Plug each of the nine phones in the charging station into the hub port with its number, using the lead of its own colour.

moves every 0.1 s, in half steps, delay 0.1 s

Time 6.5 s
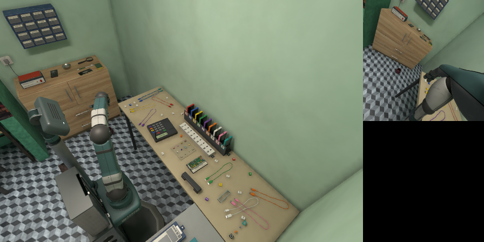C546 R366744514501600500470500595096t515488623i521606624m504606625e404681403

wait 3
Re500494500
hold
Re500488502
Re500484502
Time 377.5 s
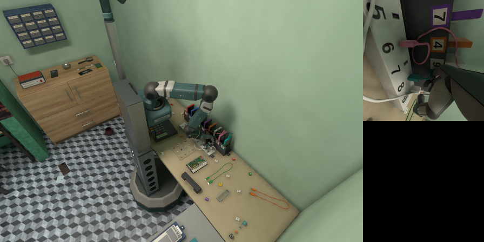C546 R562794464542568440582500557011t517528606i517566608m506543574e544670472

R509500491
R504500498
R500500500500500500500
hold
Rt500504500i500495500
hold
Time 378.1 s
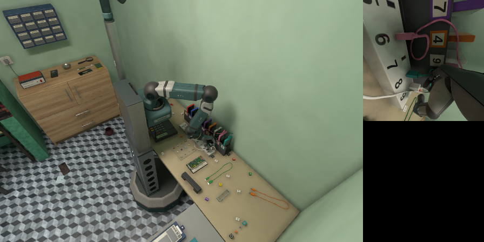C546 R563793463541568439583500556011t517528606i517565608m506543574e543670472

hold
Rt500503500i500495500
Ri500495500
Rt500502500i500495500
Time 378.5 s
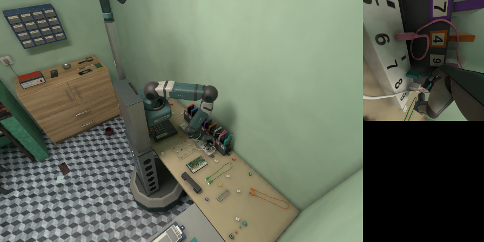C546 R563793463541568439583500556003t517533607i518559608m506543574e543670472

Rt501503500i501495500
Ri501495500
Rt500503500i501495500
Rt500503500i501495499
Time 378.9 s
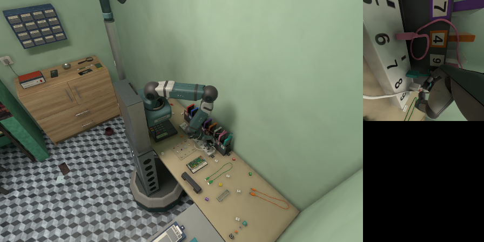C546 R563793463541568439583500556000t518535607i519554608m506543574e543670472

Rt500503500i501495499
Rt500504500i500495498
Rt500505499i500499499
Rt501505497i501495496
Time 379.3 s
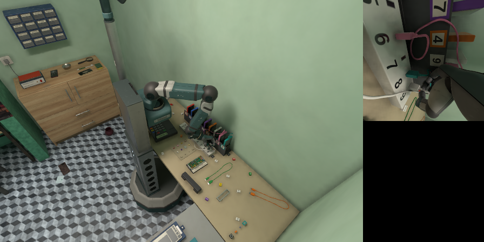C546 R563793463541568439583500556000t518537607i520551609m506543574e543670472

Rt502514491i503486490m500500497
R500504500t503522484i505479482
R498508500t503523483i505477481m500500497
R496510500i505478482m500500497
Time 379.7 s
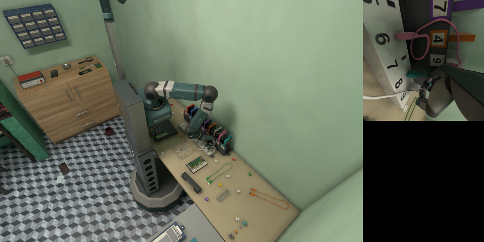C546 R563794463541568439583500556000t518539605i520551607m506543572e543670472

R496512500t503521485i505479484m500500497
R498512502494496497500t503521485m500500497
R498514504489494495500m500500497
R494514503498498500500m500500497
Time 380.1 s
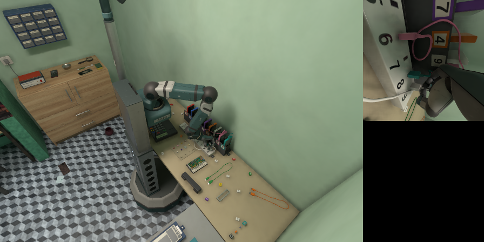C546 R563794463543566439582499557000t519541605i520549606m506543568e544672472

R492516501507504507500m500500497
R492516497511508511500i505480484m500500497
R491518493511510511500m500501498
R493520495502504504500m500501498
